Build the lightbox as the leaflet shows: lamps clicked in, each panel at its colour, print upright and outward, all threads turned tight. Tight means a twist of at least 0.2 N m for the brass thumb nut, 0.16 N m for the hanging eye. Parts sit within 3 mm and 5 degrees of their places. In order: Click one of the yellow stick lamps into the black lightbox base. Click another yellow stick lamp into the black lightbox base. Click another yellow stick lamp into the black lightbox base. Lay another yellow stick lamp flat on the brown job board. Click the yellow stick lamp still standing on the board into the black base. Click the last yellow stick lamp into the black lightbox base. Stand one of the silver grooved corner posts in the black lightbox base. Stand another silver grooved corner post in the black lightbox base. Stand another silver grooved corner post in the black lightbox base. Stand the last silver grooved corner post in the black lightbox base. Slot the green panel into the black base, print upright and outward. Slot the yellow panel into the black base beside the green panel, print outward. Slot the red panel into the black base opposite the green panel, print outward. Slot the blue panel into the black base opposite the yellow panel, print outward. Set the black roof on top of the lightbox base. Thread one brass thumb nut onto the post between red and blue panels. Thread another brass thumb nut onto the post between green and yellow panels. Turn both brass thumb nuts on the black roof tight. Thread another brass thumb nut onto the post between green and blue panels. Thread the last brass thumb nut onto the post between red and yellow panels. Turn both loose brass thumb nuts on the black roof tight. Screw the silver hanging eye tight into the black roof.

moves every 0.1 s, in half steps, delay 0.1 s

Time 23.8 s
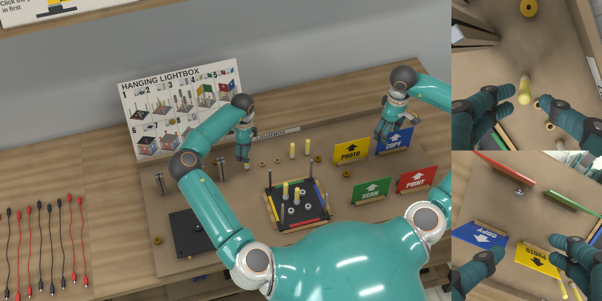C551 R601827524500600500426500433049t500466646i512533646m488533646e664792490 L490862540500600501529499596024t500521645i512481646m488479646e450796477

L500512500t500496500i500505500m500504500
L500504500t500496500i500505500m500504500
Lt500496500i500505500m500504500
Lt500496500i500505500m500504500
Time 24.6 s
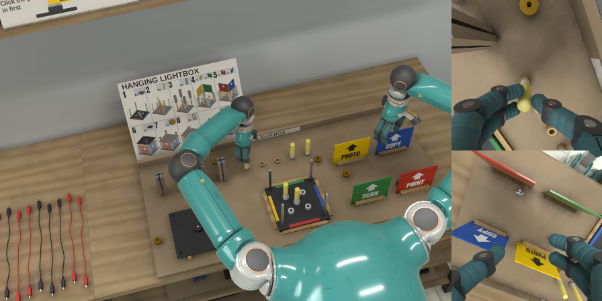C551 R601827524500600500426500433049t500466646i512533646m488533646e664792490 L490864540500600501529499596008t500513646i512490647m488487647e450797477

Lt500498499i500502499m500501500
L500500500500500500500t500492497i500506497m500504498
L500490500t500487495i500509497m500506497
L503468499m500507497
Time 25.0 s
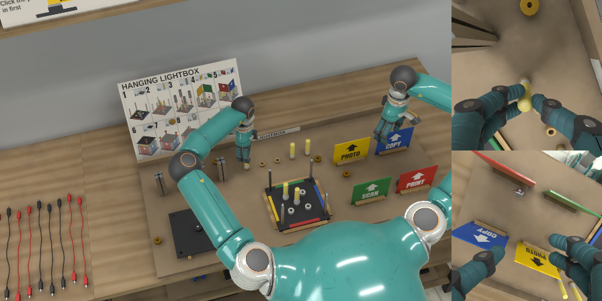C551 R601827524500600500426500433049t500466646i512533646m488533646e664792490 L490863540500600501529499596005t500512645i512491646m488488646e449796477

L512444491t500490496i500509497m500508497
L531426472
L548418454e509448482
L558416446497500501500
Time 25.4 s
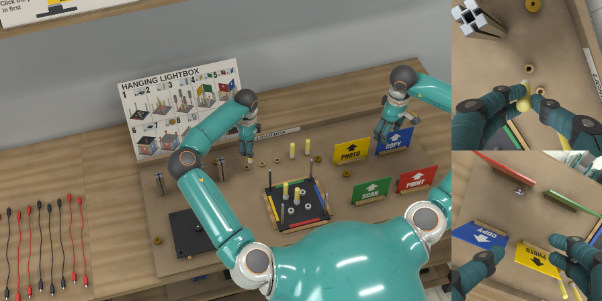C551 R601827524500600500426500433049t500466646i512533646m488533646e664792490 L496849535500600501529499596004t500511645i512492647m488488646e450788474

L562418446m500509497
L563420445t500488495i500509496m500510496
L566428440497500501500t500491496i500507497m500508497
L575452433
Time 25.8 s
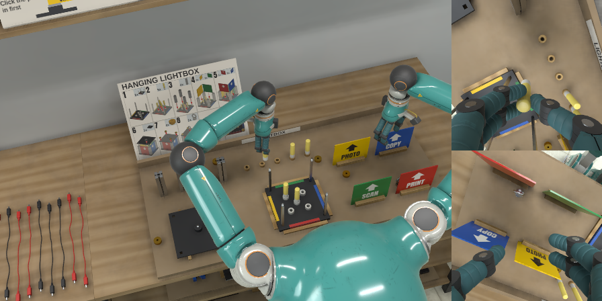C551 R601827524500600500426500433049t500466646i512533646m488533646e664792490 L510831522499600500529500596004t500511645i512492646m488488646e455779471

L582482430496500500500
L584510427e531478502
L581534427t500489495i500508496m500509496e531484507
L577552430t500490496i500508497e536494514
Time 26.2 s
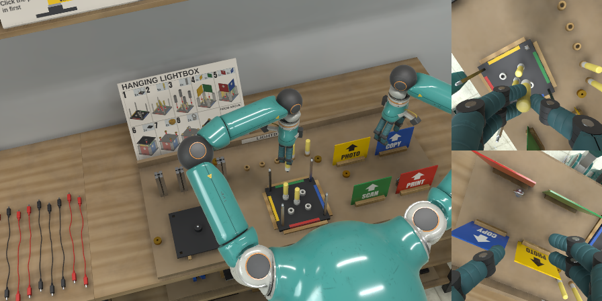C551 R601827524500600500426500433049t500466646i512533646m488533646e664792490 L527832506499600499529501596004t500511645i512492646m488488646e461774472

L565566441497500501500t500488495i500509497m500510496e534504521
L546584458t500487494i500510496m500511496e528518526
L530586474t500486493m500511495e517526526
L515572486e511524521
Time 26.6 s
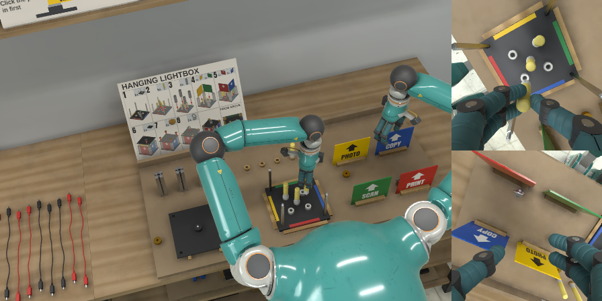C551 R602827524500600500426500433049t500466646i512533646m488533646e664792490 L538849496499600498529503596004t500511645i512492647m488489646e468777477

L506548494t500488495m500510496
L502524497t500490495i500508496m500509496
Lt500491496i500507497m500508497
hold
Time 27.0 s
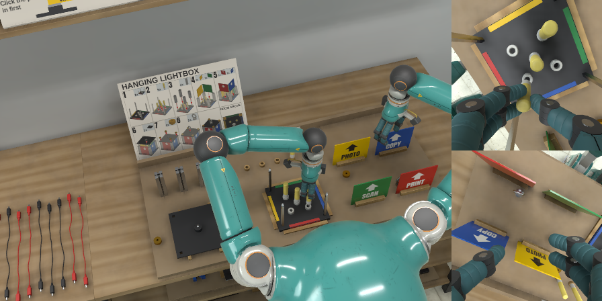C551 R601827524500600500426500433049t500466646i512533646m488533646e664792490 L539856495499600497529503596004t500511645i512492646m488489646e469779479

hold
L501502503498500499500
L500504504
L500510504
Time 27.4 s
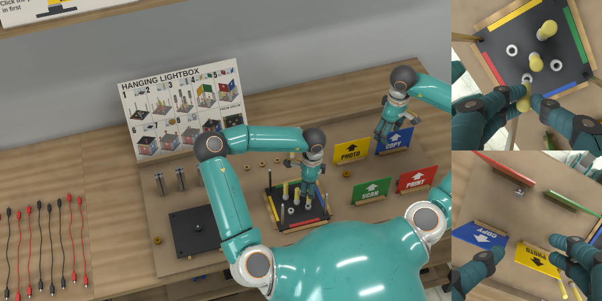C551 R601827524500600500426500433049t500466646i512533646m488533646e664792490 L539856496499600497529503596004t500511645i512492646m488488646e469780479

L499516502
L500520500
L500520500
L500518500
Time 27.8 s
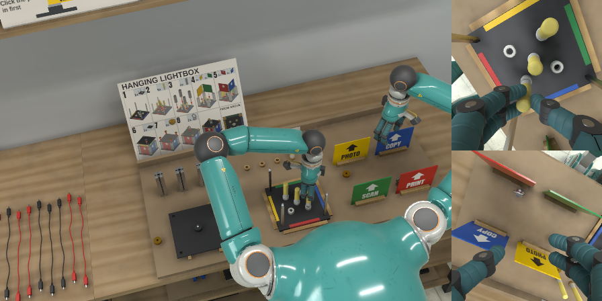C551 R601827524500600500426500433049t500466646i512533646m488533646e664792490 L539860496499600497529503596004t500511645i512492646m488488646e469781480

L500516500
L500516500
L498522499t500489495i500508497m500509496
L498520499499500502500t500488495i500509497m500511496
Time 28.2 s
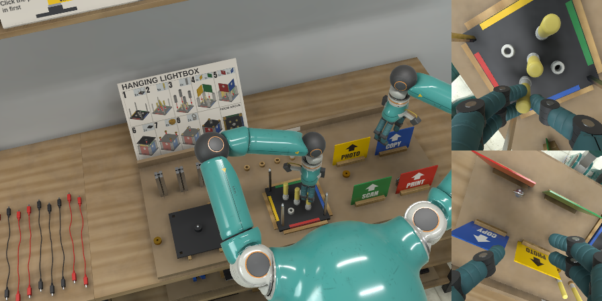C551 R601827524500600500426500433049t500466646i512533646m488533646e664792490 L539862496500600497529503596003t500510644i512492646m488488646e469782481

Lt500488494i500510496m500512495
L498516499t500487494m500510496
hold
L498514499i500510496
L498510499
L498504499
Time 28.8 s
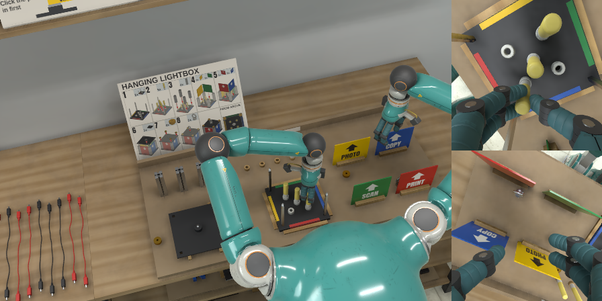C551 R601827524500600500426500433049t500466646i512533646m488533646e664792490 L539862496499600497529503596002t500510644i512493646m488488645e470783481

L498498499
L500494500
L500494500
Lt500489495i500510496m500510497
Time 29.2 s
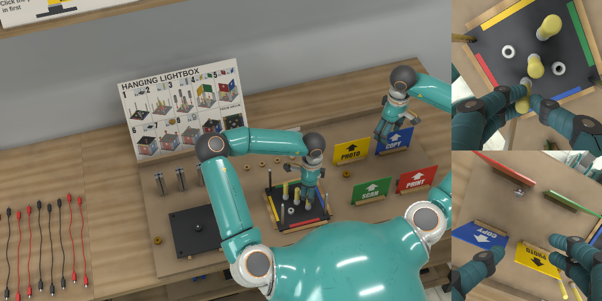C551 R601827524500600500426500433049t500466646i512533646m488533646e664792490 L539861496499600497529504596003t500510644i512492646m488488646e470782481

Lt500487494i500511495m500511496
hold
R497502501t500504500i500496500m500496500 Lt500490496i500508497m500508497
R481510508500492500500t500505500i500495500m500495500 Lt500497499i500503499m500503499
R459520518500484500500t500505500 Lt500501500i500499500m500499500
R436530529500474500500t500501500i500499500m500499500 Lt500502500i500498500m500498500
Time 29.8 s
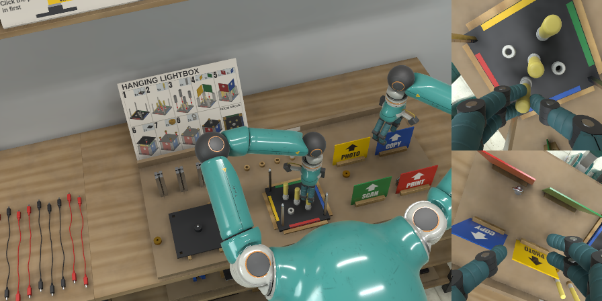C551 R597829526500600500430500428042t500470646i512529647m488529647e661792493 L539861496499600497529503596005t500511645i512492647m488487647e470782481

R419538538500468500500t500506498i500496499m500496499 L497494501t500503500i500497500m500497500
R410542542500464500500t500502500i500497500m500497500 L496472500t500504499i500496499m500496499
R407544542500464500500t500505499 L486452501t500510500i500486499m500490499
R406544544500462500500t500508498i500494499m500494499 L448450501i500488500m500490500
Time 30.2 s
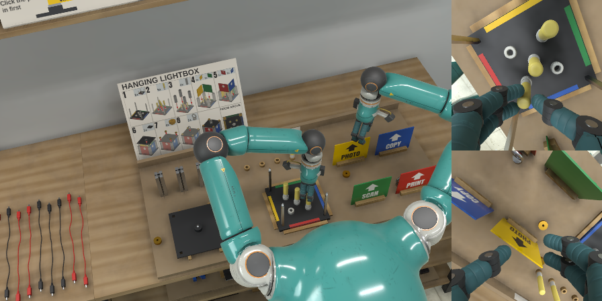C551 R579838535500600499451499413035t500474645i512526646m488526646e645795506 L538855496499600497529503596015t500516645i512487646m488482646e468780479

R407544542500462500500t500499500i500500501m500500501 L408462501m500495501e417490452
R404544543502464501500t500497501i500501500m500501500 L387468502501500498500i500497501e404494438
R404544543502464501500 L379472500i500499500m500502500
R410542542502464501500 L379474500502500501500
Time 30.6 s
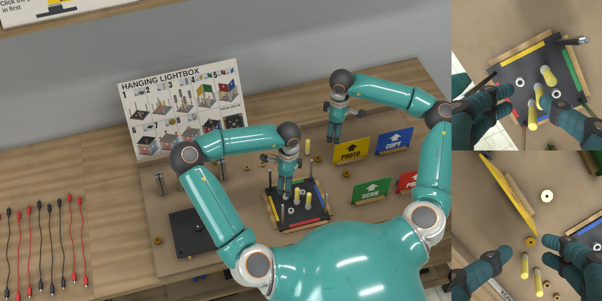C551 R558847545500600499476499403035t500474645i512526646m488526646e626800516 L515848497500600498529502596028t500523645i512478647m488477647e448779467

R419538538502466501500 L380474503
R436532529502474501500 L381474504502502501500
R454522522502482501500 L380474503e435516422
R477510512502490501500 L381472501502500501500e446516423
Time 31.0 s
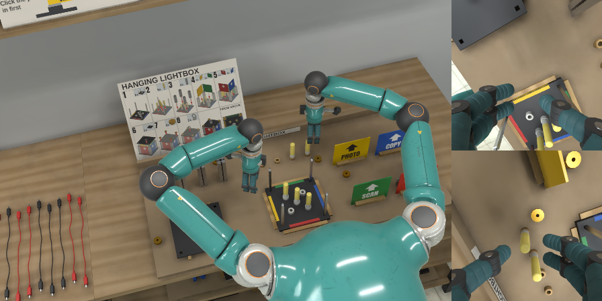C551 R544854551500600499496499400036t500473645i512526646m488526646e611804519 L489842497500600499530501595028t500523645i512478647m488478647e431783450

L382472502e454518428
L384474503500500500500e464520436
L390476504500500500500e469518442
L413480501502500501500e481512458
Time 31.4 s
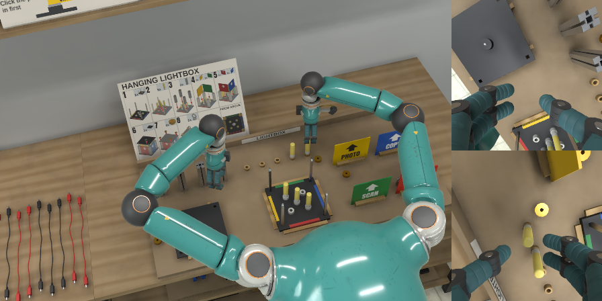C551 R543854552500600500498500400036t500473645i512526646m488526646e610804519 L464836498501600500529500596028t500523645i512478647m488478647e423787436

L439486501
L469494500
hold
hold
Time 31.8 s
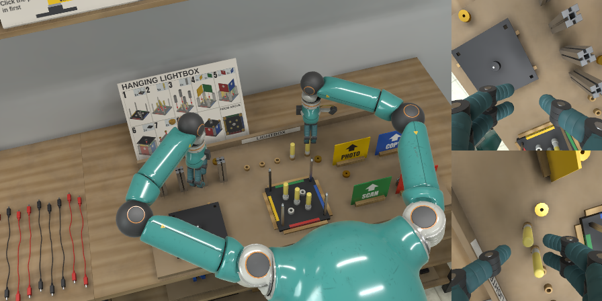C551 R543854552500600500498500400036t500473645i512526646m488526646e610804519 L456835498500600501529499596028t500523645i512478647m488478647e421788432

hold
R500512500t500505500i500496500m500496500
R497526501
R497532501i500496500m500496500
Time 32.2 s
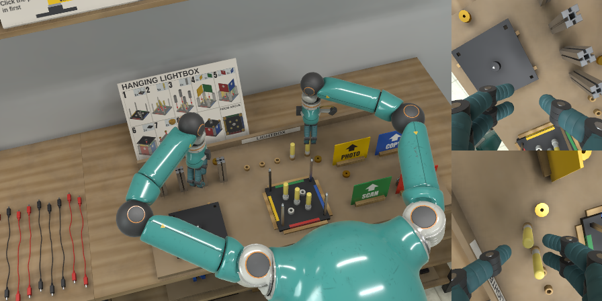C551 R543857552500600499498499400031t500476645i512524646m488524646e610806519 L456835498500600501529499596028t500523645i512478647m488478647e421788433

R497532501t500505500i500496500m500496500
R500528500t500505500i500496500m500496500
R501522498i500496500m500496500
R500512500t500505500i500496500m500496500
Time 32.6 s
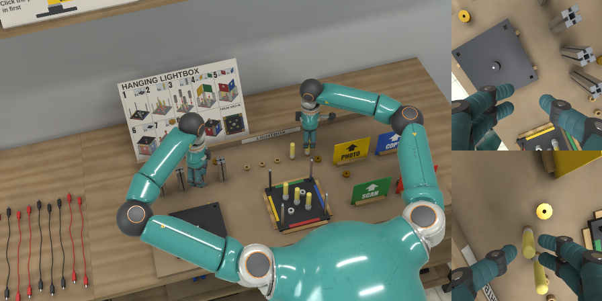C551 R543862552500600500498500400021t500482645i512520646m488520646e610809520 L456835498500600501529500596028t500523645i512478647m488478647e421788433

R502506501t500505500i500496500m500496500
Ri500496500m500496500e504492498
Rt500505500i500496500m500496500
Rt500505500i500496500m500496500
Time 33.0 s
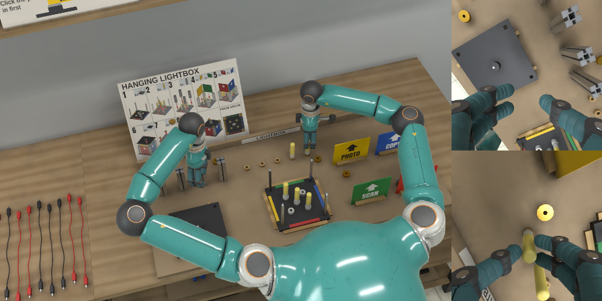C551 R543863552500600500498500400012t500487645i512515646m488515646e610808519 L456834498500600501529499596028t500523645i512478647m488478647e421788433

Rt500505500i500496500m500496500
Rt500499500i500496500m500501500
Ri500496500
Ri500495500
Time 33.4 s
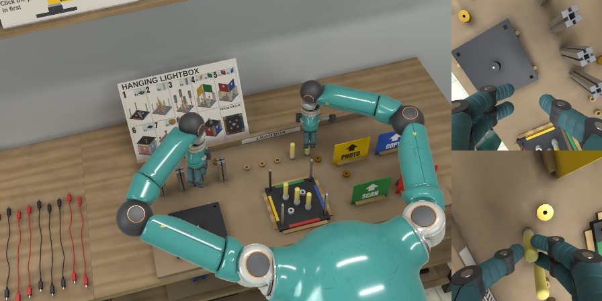C551 R543863552500600500498500400009t500487646i512512647m488515647e610808519 L456835498500600501529500596028t500523645i512478647m488478647e421788433

Ri500495500
R498496499i500495500
R498478496500496500500t500501500i500499500m500499500
R497456486500490500500t500506498i500497498m500496499
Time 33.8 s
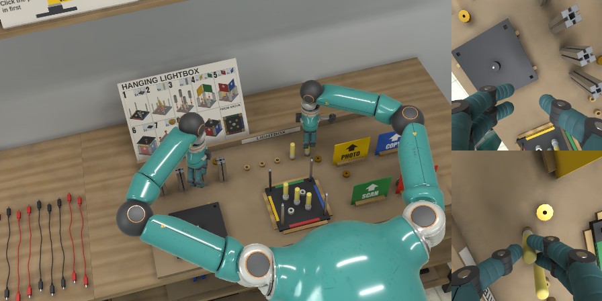C551 R543862551500600499499499400008t500487646i512507647m488516647e610807519 L456835498500600501529500596028t500523645i512478647m488478647e421788433

R494434464501470498500t500508497i500496497m500494498
R488424442499450497500i500496498
R486418431498438499500t500507497m500493498
R486416426498436499500t500508497i500497499m500492497
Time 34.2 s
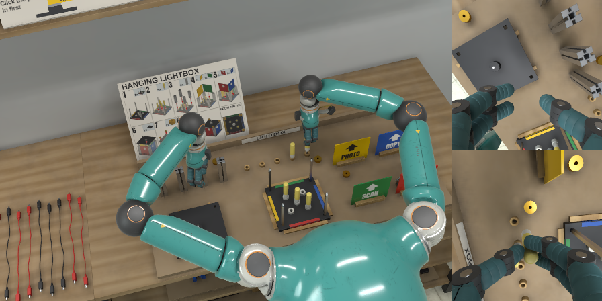C551 R541846541501600500531499405003t500490645i512505645m488515647e610799518 L456835498500600501529499596028t500523645i512478647m488478647e421788433

R486416426498436499500t500509496i500496498m500490496
R485420424498434499500t500509496m500489496e489450484
R483444422497432498500t500510495i500497499m500488495e487452483
R485476424498434496500t500511495m500487495e487474490
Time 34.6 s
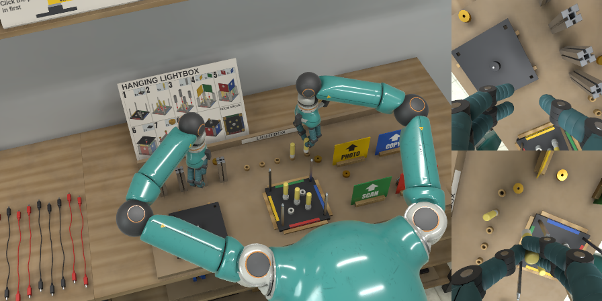C551 R538830524502600500572498431001t500491644i512502644m488515646e609790515 L456835498500600501529500596028t500523645i512478647m488478647e421788433

R487534436497444498500i500498500m500486495e491510504
R490580450498458499500t500511495
R493600461497466501500t500512494i500498499m500485494
R494594466497470501500t500510496i500496498m500487495
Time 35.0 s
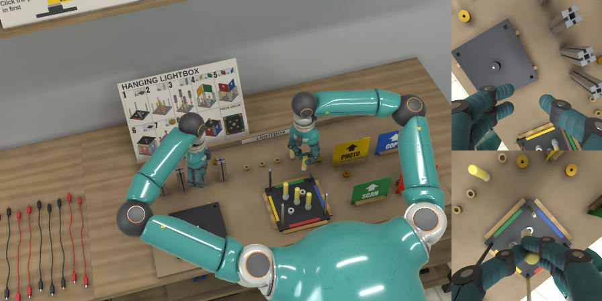C551 R536843513504600500592497460000t500491644i512502644m488515647e608795517 L456835498500600501529500596028t500523645i512478647m488478647e421788433

R495576474498478499500t500508496i500497498
R495554481500486500500t500506497i500498499m500489496
R498526492499492502500
R501508498t500507497
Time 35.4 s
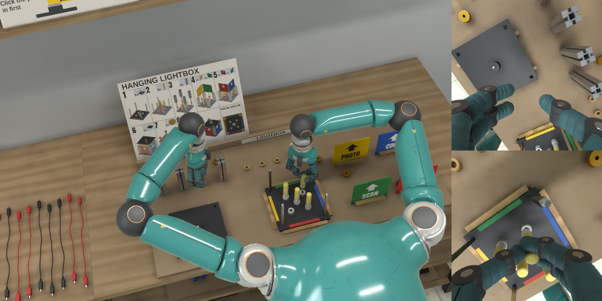C551 R535855508504600499596496472000t500491644i512501644m488515647e607802518 L456835498500600501529499596028t500523645i512478647m488478647e421788433

hold
hold
R499498502495500497500
R497498505490500494500
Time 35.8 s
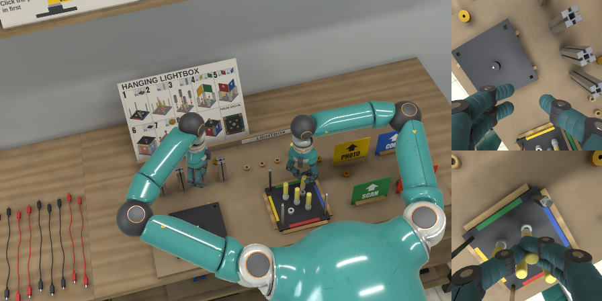C551 R535855508504600498596495472000t500491644i512501644m488515647e607802518 L456835498500600501529499596028t500523645i512478647m488478647e421788433

R494500506488500493500
R497502505488500493500
hold
R500500500
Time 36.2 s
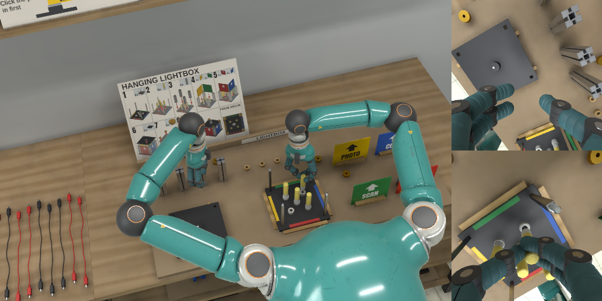C551 R534855509509599490596489473000t500491644i512501644m488515647e604803519 L456835498500600501529500596028t500523645i512478647m488478647e421788433

hold
hold
R499504502
R499508502499500502500
